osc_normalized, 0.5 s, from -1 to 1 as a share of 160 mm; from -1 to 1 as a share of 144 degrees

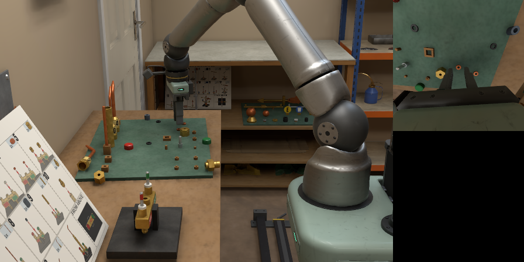R 430 -407 46, 0 0 -100, 27 -96 0, 27. Base. Camera 291 1065 549, 5 -94 -35, -100 -5 -2

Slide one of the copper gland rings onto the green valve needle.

[-0.002, -0.002, -0.102, 0.003, -0.002, 0.000, 0.50, 0.000, 0.000, 0.000]
